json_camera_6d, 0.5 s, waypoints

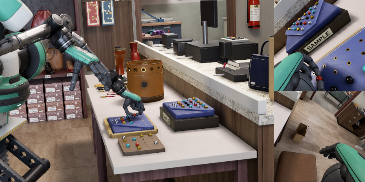R -148 -14 1433, 6 98 20, 99 -2 -16, 96, tips 15 -12 123, 21 106 124, 4 106 125, -13 107 122, -28 104 102. L -10 123 2186, 5 98 19, -99 8 -15, 3, tips 18 -34 106, 19 -58 108, 7 -45 63, -10 -42 56, -22 -42 51. Camera 590, -6 -98 -20
{"right": {"position": [-0.148, -0.014, 1.433], "rotation": [0.156, -0.204, 0.967, 0.986, -0.024, -0.164], "gripper": 0.096, "thumb": [0.015, -0.012, 0.123], "index": [0.021, 0.106, 0.124], "middle": [0.004, 0.106, 0.125], "ring": [-0.013, 0.107, 0.122], "little": [-0.028, 0.104, 0.102]}, "left": {"position": [-0.010, 0.123, 2.186], "rotation": [0.160, 0.181, -0.970, -0.986, 0.080, -0.148], "gripper": 0.003, "thumb": [0.018, -0.034, 0.106], "index": [0.019, -0.058, 0.108], "middle": [0.007, -0.045, 0.063], "ring": [-0.010, -0.042, 0.056], "little": [-0.022, -0.042, 0.051]}}

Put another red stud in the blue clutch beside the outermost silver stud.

{"right": {"position": [-0.148, -0.014, 1.433], "rotation": [0.157, -0.203, 0.966, 0.986, -0.024, -0.165], "gripper": 0.096, "thumb": [0.015, -0.012, 0.123], "index": [0.021, 0.106, 0.124], "middle": [0.004, 0.106, 0.125], "ring": [-0.013, 0.107, 0.122], "little": [-0.028, 0.104, 0.102]}, "left": {"position": [-0.008, 0.133, 2.188], "rotation": [0.160, 0.181, -0.970, -0.986, 0.080, -0.147], "gripper": 0.000, "thumb": [0.018, -0.039, 0.104], "index": [0.019, -0.053, 0.105], "middle": [0.007, -0.045, 0.063], "ring": [-0.010, -0.041, 0.057], "little": [-0.021, -0.042, 0.051]}}
